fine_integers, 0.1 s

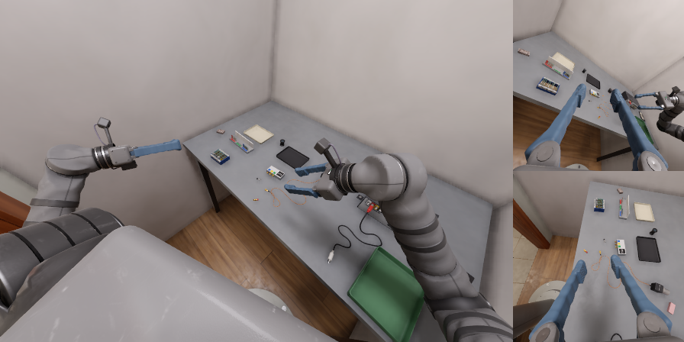R 440 63 212, 28 65 -71, 96 -17 22, 51. L 372 466 259, 83 -53 -20, -37 -78 51, 51. Camera 91 33 624, 60 28 -75, 42 -91 0
43969,6275,21167,-19460,-17846,-9993,5081,37229,46601,25944,20174,-197,14059,5116

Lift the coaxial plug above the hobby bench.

46200,10401,17263,-21126,-19421,-7087,3782,38898,44272,24248,20500,1696,12150,3819
